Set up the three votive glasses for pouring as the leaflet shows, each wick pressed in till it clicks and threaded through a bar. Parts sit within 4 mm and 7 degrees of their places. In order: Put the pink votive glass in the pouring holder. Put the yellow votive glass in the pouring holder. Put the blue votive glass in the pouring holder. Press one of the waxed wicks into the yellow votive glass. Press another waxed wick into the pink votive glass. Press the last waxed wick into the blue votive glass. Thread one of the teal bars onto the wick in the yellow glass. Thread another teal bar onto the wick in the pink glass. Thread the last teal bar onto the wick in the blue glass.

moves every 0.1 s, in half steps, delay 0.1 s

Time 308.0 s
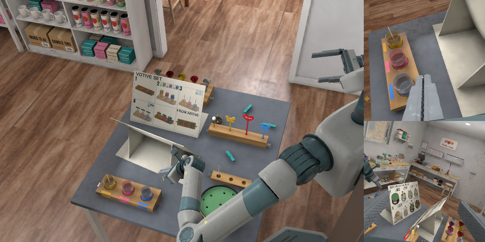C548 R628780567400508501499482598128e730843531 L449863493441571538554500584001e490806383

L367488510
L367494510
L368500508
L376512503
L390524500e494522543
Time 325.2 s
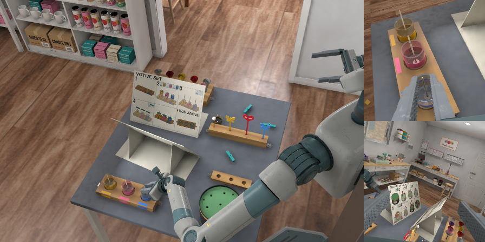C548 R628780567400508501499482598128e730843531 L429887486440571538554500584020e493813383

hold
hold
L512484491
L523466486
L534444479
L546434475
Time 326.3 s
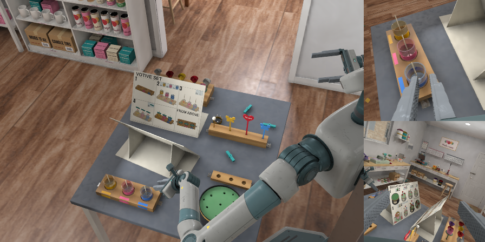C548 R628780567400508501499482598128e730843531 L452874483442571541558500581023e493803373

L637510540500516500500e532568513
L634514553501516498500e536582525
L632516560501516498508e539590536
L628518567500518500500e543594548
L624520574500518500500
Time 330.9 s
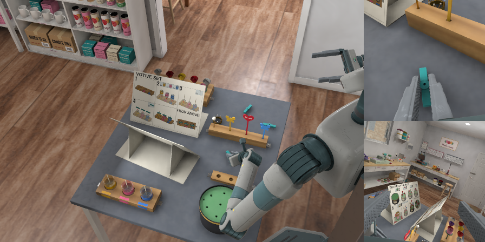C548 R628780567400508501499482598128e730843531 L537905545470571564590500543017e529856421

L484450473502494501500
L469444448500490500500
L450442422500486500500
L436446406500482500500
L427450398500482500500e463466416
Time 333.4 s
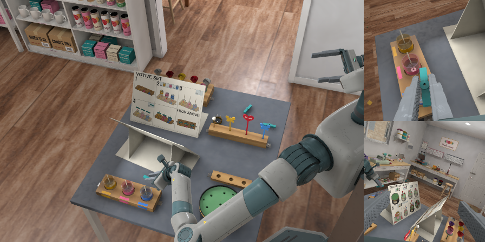C548 R628780567400508501499482598128e730843531 L432865488440571537553500585017e488800381

L372488529502486501500
L373492534501486503500
L375496538499486502500
L378500542499486502500
L378506545499486502500
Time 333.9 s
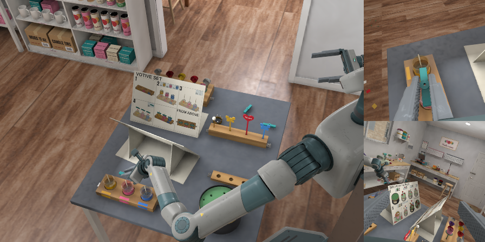C548 R628780567400508501499482598128e730843531 L403865495437571531544500590017e485808398

L387516545501488503500
L400524544501488503500
L430528534
L459528521499494502500
L482520510499496502500
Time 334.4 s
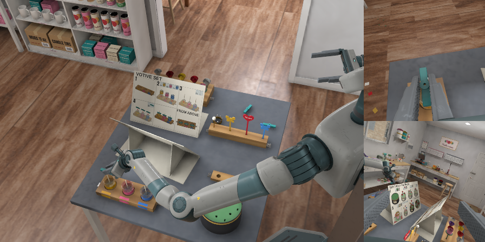C548 R628780567400508501499482598128e730843531 L383870503434571526537500593017e483812421

hold
hold
hold
hold
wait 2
L506498499
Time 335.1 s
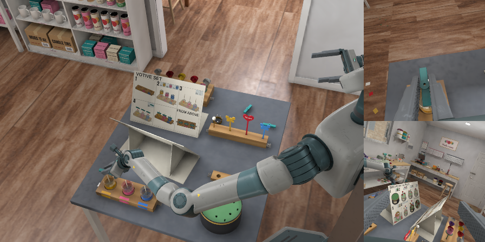C548 R628780567400508501499482598128e730843531 L382871504434571526536500593017e484813423

hold
hold
L503496499
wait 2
L502508497501500498500
L503518495
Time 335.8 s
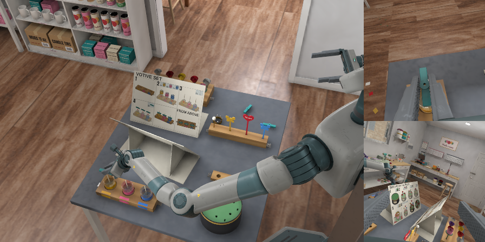C548 R628780567400508501499482598128e730843531 L383871504434571526536500593017e484813423

L503524495
L502526497
L501528498
L501530498
L503534499
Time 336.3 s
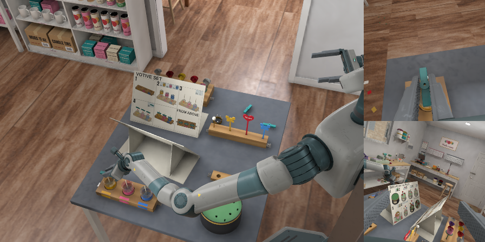C548 R628780567400508501499482598128e730843531 L383877503435571526536500593017e485814425

L504538498
L503538499
L504532498
L503520499
hold
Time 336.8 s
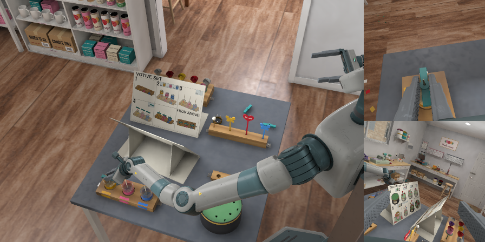C548 R628780567400508501499482598128e730843531 L383885503434571526536500593017e486817428

hold
hold
L503496499500500500517
hold
hold
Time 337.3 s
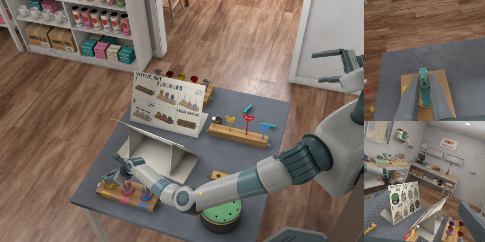C548 R628780567400508501499482598128e730843531 L383886503434571526536500593032e487817428

hold
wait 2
L508480495
L517460492e499498471
L533438485
L553426479
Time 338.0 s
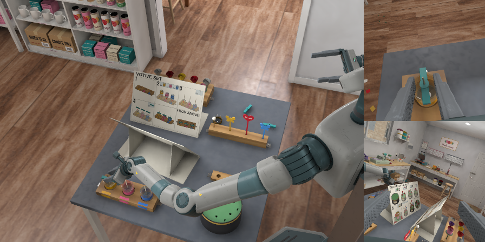C548 R628780567400508501499482598128e730843531 L384883503434571526536500593034e486817426

L577426467500502500500
L600436461500504500500
L618452458500506500500
L632464462500508500500
L639476469499508497500e514480410
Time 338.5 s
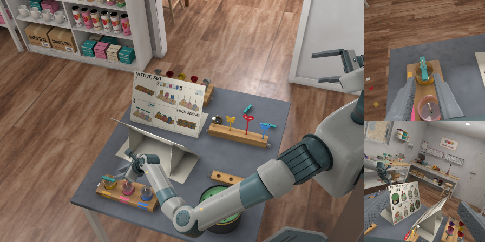C548 R628780567400508501499482598128e730843531 L406869495434570528539500592034e487812400

L642482475499508497500
L644488481499508497500
L643490485500508500500
L645494491500508500500
L645496493
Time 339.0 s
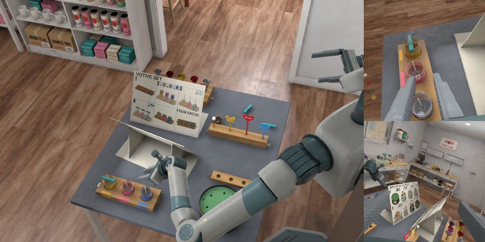C548 R628780567400508501499482598128e730843531 L436866491436570531544500590034e490809386

L646500499499506497500e524528484
L644504502499508497500e529542495
L646508508500508500500e533552504
L645510509500508500500e537562513
L644514514500508500500
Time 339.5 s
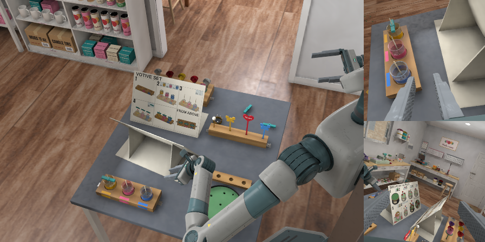C548 R628780567400508501499482598128e730843531 L466867492438571535549500587034e496817384

L642518517
L640520521500506500500
L640524525500508500500
L636530530500508500500
L634536534500508500500e577588550
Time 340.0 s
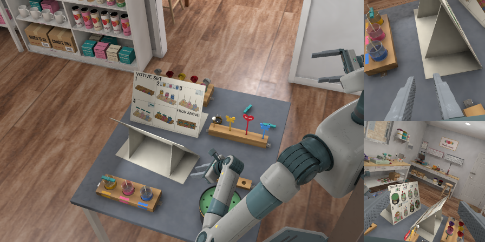C548 R628780567400508501499482598128e730843531 L493871496440571538553500585034e505831390

L632542537501508498500e585586553
L628546539501508498500
L619552543500508500500
L605554544500508500500
L581548536
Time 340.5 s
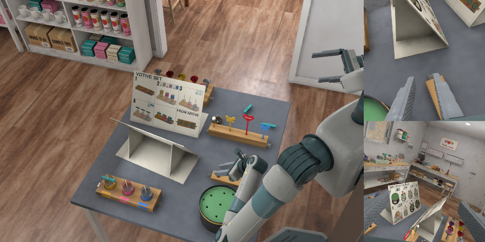C548 R628780567400508501499482598128e730843532 L523882506442571541558500581034e525851403

L556538528
L529522513
L511510505500502500500
hold
hold
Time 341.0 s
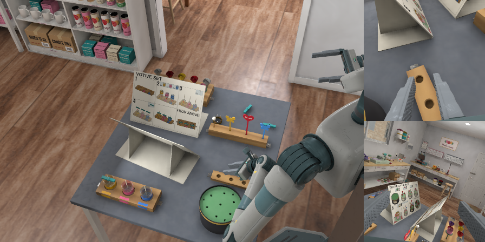C548 R628780567400508501499482598128e730843532 L530887510443571542559500581034e531855407

hold
L501498498
hold
L499498497
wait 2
B502498501
B506493507
B513485515
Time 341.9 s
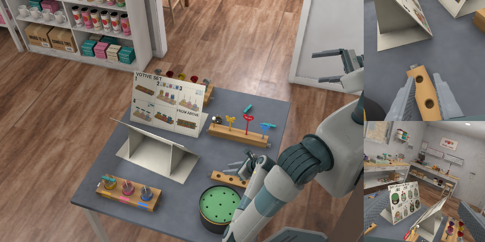C548 R628780567400508501499482598128e730843532 L530887510443571542560500580034e531855407

B520477522
B527470529
B532464536
B537458541
B541455544
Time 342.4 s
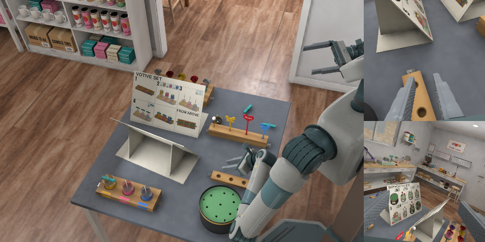C548 R620780586401508490489482598128e724843566 L528887518439571536550500586034e542855417

B544453547
B545451550
B545451550
B544452549
B542454546
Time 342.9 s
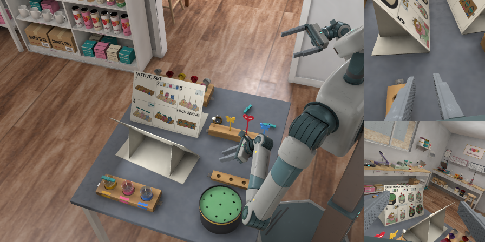C548 R604780613404508474473482594128e712843606 L525887530434571525536500593034e553855431

B539457543
B535461538
B529467533
B523474526
B517481519
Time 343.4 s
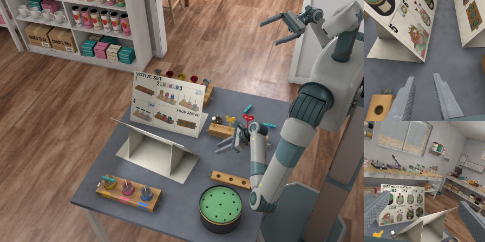C548 R585780635409508459458482589128e693843645 L519887542431571514521500598034e563855447

B510488511
hold
hold
hold
hold
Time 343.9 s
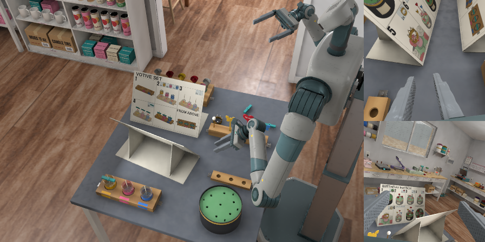C548 R580780639411508456455482587128e687843654 L518887543430571512517500599034e565855452

hold
hold
hold
hold
hold
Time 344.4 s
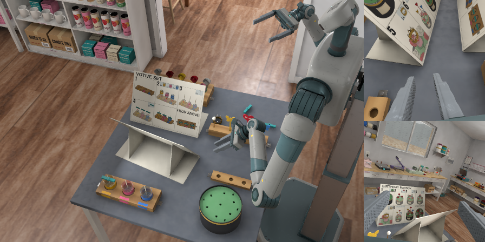C548 R580780640411508456455482587128e687843654 L518887544430571512517500599034e565855452

hold
hold
hold
L497486512
L491472530500502500500
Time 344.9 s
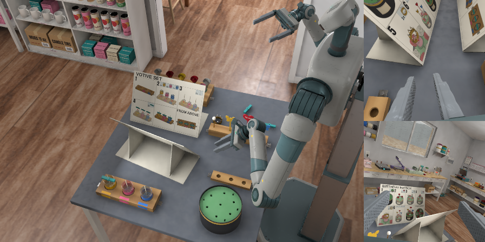C548 R580780640411508456455482587128e687843654 L518887544430571512517500599034e565855452

L483452558500504500500
L477438580500504500500
L477428598500504500500
L478426608500506500500
L482426616
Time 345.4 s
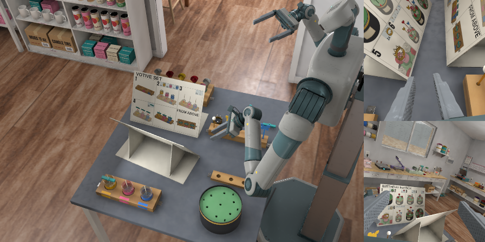C548 R580780639411508456455482587128e687843654 L514876559431571514519500598034e559857467

L489432620500506500500
L503440624
L519452625500506500505
L544472619502506501500e516494625
L567492608502506501500e538500606
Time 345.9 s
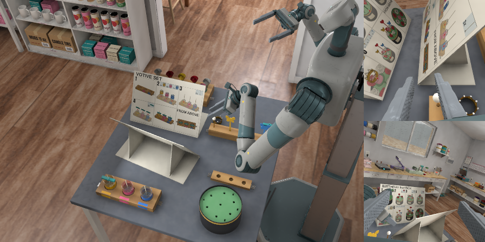C548 R580780640411508456455482587128e687843654 L514864585431571516523501597039e553856497

L594518584502506501500e575516577
L610534561502506501500e619532550
L623550534e661544522
L627554515501506498505e683542500
L628556502e688534482
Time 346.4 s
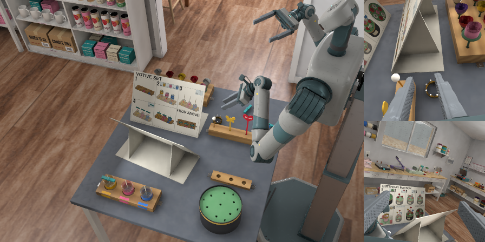C548 R580780640411508456455482587128e687843654 L535869601432571519527500596039e571861513

L627554492500504500500e657522470
L627554485502504501500e620512461
L628552480501504503500
L630550477502506501500
L629548474500504500503
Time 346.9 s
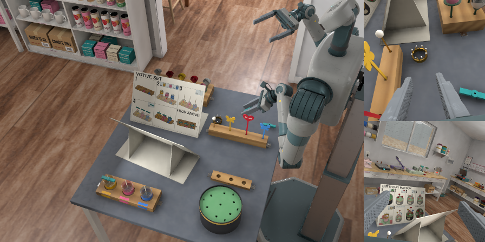C548 R580780640411508456455482587128e687843654 L565882599432570521530500595044e606866505

L630544472500504500500
L631540471500504500500
L628538471
L616534473501504498500
L588532479
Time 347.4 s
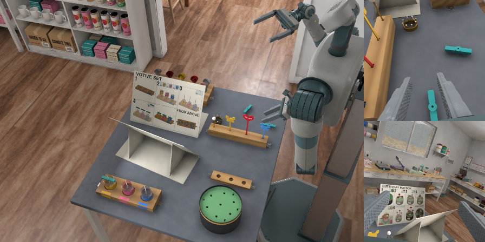C548 R580780640411508456455482587128e687843654 L590891594433570523532500595047e618865498

L555530487
L528520494
L511510497
hold
hold
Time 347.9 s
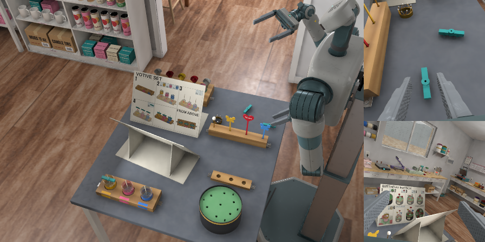C548 R580780640411508456455482587128e687843654 L599895592433571524533500594047e625864495

hold
hold
hold
L499498494
hold
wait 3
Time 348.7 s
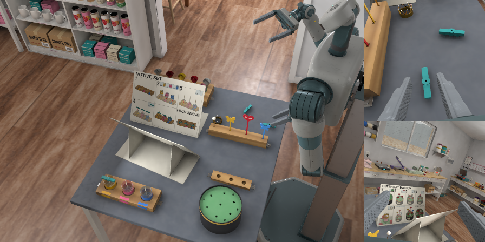C548 R580780640411508456455482587128e687843654 L599896592434571524534500594047e625864494

L494510501
L488522504500500500491
L479534508
L476538509499500502492
L477536507
L483530504
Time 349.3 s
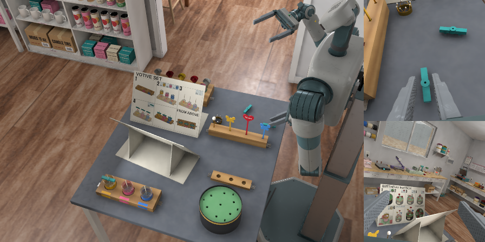C548 R580780640411508456455482587128e687843654 L596901593433570523533500594030e622864496

L490518501
hold
hold
L501500498501500498470
hold
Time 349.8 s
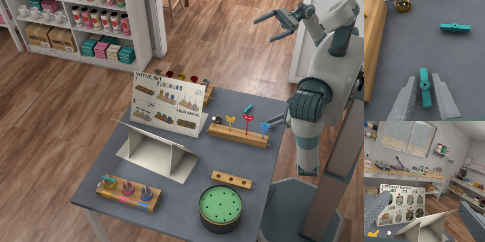C548 R580780640411508456455482587128e687843654 L594905594433570523533501594030e621865496

hold
hold
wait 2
L499482497
L494462499
L471440498
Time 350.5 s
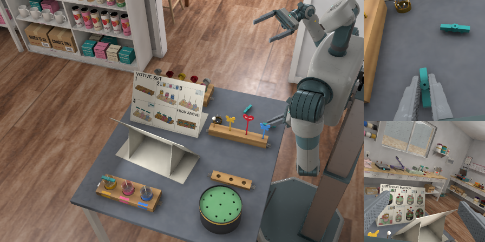C548 R580780640411508456455482587128e687843654 L594903594433571524533500594017e621865496

L446428497
L419420497
L402416496
L390416495
L385418495e463504522
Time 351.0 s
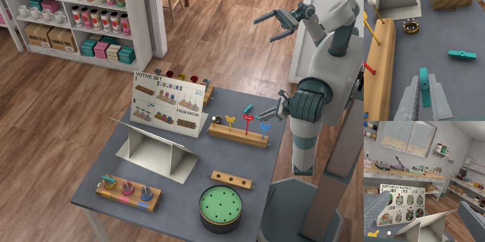C548 R580780640411508456455482587128e687843654 L580888594434571524534500594017e615866497

L384420494501500503500e465502526
L385422492e456500529
L381422490e435500533
L381424487
L377428485
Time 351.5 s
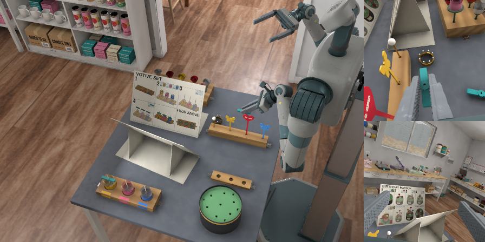C548 R580780640411508456455482587128e687843654 L554871593433571524534500594017e605866503

L377428485
L377430485
L378432484
L377434483
L376436480e406478527
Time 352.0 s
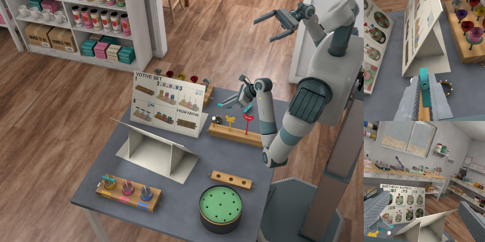C548 R580780640411508456455482587128e687843654 L528857590433571524534500594017e586864510

L375436477e408474523
L376438475e409470519
L375440474500502500500e394464505
L374442472e389460497
L374444469e394458493
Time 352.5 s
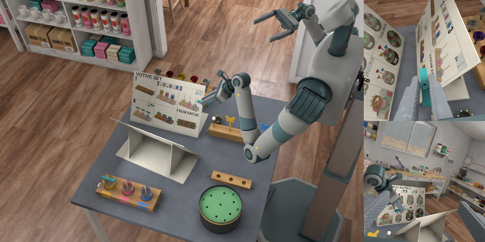C548 R580780640411508456455482587128e687843654 L501844586434571524534500594017e565859514

L373446466e406458492
L373450462e415458490
L374452460e420458486
L374456457e411452466
L373460454e396440440
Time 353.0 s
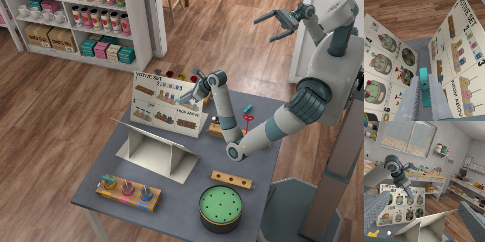C548 R580780640411508456455482587128e687843654 L473834579434571524535500594017e544850512

L372464449e391432418
L373468443e402430416
L375472437e414430414
L379478433e429434416
L381486426e446444424
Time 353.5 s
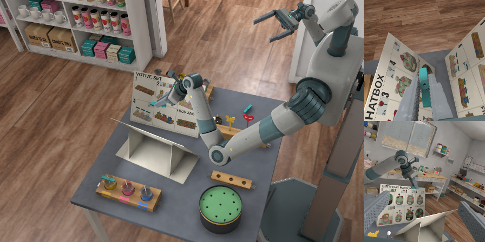C548 R580780639411508456455482587128e687843654 L443827567434571524535501594017e520833493

L384494421e462456436
L388504414e474466444
L395512411e477464431
L403522402501500503500e479462419
L412532396e482458407
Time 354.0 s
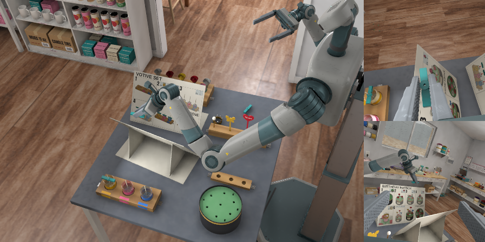C548 R580780639411508456455482587128e687843654 L421827551434571524535500594017e514825482

L425544390e492464403
L436554387e502472409
L449566384e508474406
L460572386e517482412
L473578387e522482410
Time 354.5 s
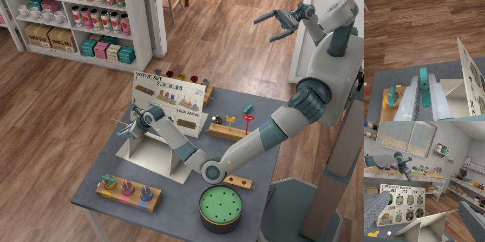C548 R580780639411508456455482587128e687843654 L406838528433571524535500594017e513818462

L486582390e527484415
L497588390e532492421
L506592395e534492427
L513594407e531492435
L516590418e530496448
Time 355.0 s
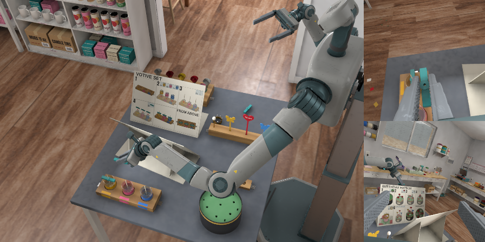C548 R580780639411508456455482587128e687843654 L403857505433570525535500594017e519815444

L516574440
L514556462
L509532482e504498493
Le498496499
hold
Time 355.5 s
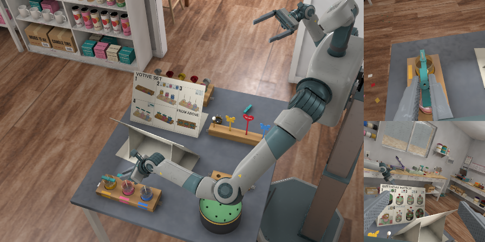C548 R580780639411508456455482587128e687843654 L406871495433570525535500594017e524815436

hold
L503496499500502500500
hold
hold
hold
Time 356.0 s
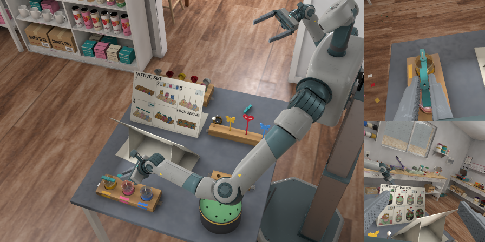C548 R580780639411508456455482587128e687843654 L406871494434571525536500593017e524814435

L503508502
L503518502
L503526502
L504528500500498500500
L504530500
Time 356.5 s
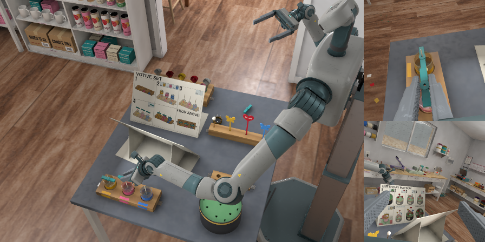C548 R580780639411508456455482587128e687843654 L406874495434571525536500593017e524815436

L503530499e496506510
L503534499500500500500e492500509
L501538498
L503536499
L503532499e494504513
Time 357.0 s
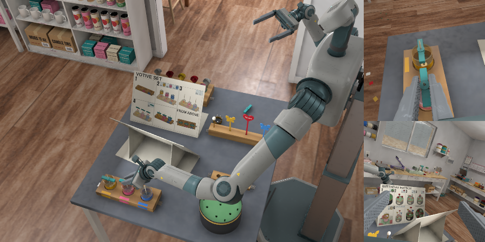C548 R580780639411508456455482587128e687843654 L406882495434571525535500594017e524816438

L504520500
hold
hold
L503498499
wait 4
L503496502
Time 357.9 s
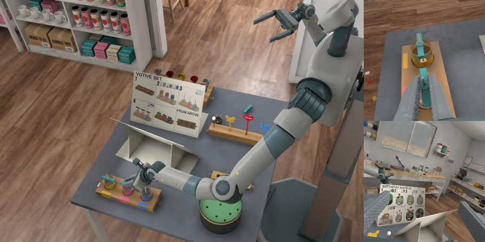C548 R580780639411508456455482587128e687843654 L406886495434571525535500594017e523817439

hold
hold
L503496502
hold
hold
hold
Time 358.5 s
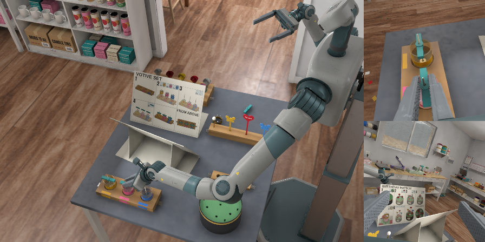C548 R580780639411508456455482587128e687843654 L406886495434571525535500594017e523817439

L503496499500500500517
hold
hold
hold
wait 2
L508482498
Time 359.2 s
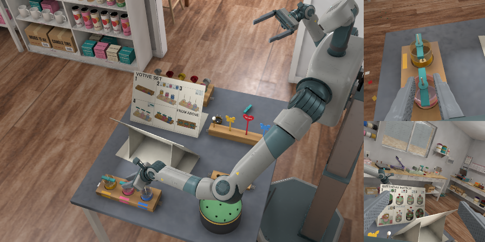C548 R580780639411508456455482587128e687843654 L406886495434571525535500594034e523817439

L518462494
L533440488500502500500
L547424485500504500500
L556406493500514500500
L558392505500522500500
